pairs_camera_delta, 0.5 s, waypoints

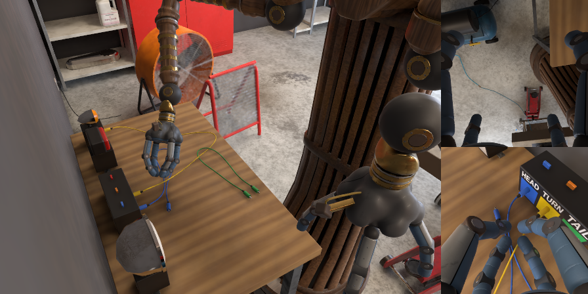R -215 89 1164, -12 99 -12, -61 2 79, 21, tips 0 -21 179, 21 0 179, 0 20 179, -20 0 179. L 264 185 625, 2 77 64, -89 -27 36, 195, tips 0 110 179, 110 0 179, 0 -110 179, -110 0 179. Camera 898, -1 -77 -63

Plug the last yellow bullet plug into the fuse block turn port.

R: position x=+13 y=+18 z=+18 rotation rx=+0.4 ry=-15.2 rz=-12.7 grip=+1 thumb thumb_x=+0 thumb_y=+0 thumb_z=+0 index index_x=-1 index_y=+0 index_z=+0 middle middle_x=+0 middle_y=+1 middle_z=+0 ring ring_x=+0 ring_y=+0 ring_z=+0 | L: position x=+0 y=+0 z=+0 rotation rx=+0.1 ry=+0.0 rz=+0.0
